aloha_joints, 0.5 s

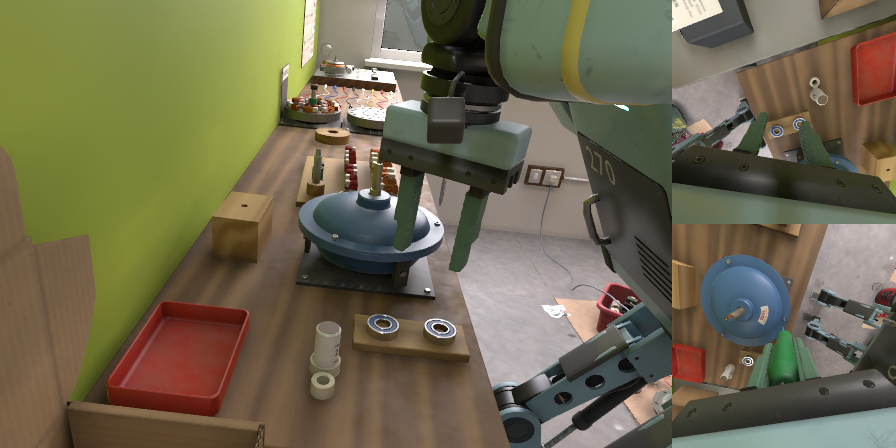R joints 166 19 -108 120 -50 70 148, 340 -36 241, 0 0 -100, -88 -48 0, 27. L joints 151 61 -109 127 -74 88 123, 400 268 183, 1 0 -100, 87 -50 2, 45. Torso joints 374. Base. Camera 484 689 387, 1 -91 -42, -99 -6 9
[2.627, 1.069, -1.900, 2.220, -1.288, 1.531, 2.149, 0.41, 2.900, 0.323, -1.888, 2.089, -0.879, 1.224, 2.581, 0.24, 0.374, 0.000, 0.000, 0.000]

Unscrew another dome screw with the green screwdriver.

[2.625, 1.068, -1.902, 2.219, -1.290, 1.529, 2.149, 0.41, 2.871, 0.334, -1.865, 2.091, -0.894, 1.241, 2.935, 0.00, 0.374, 0.000, 0.000, 0.000]
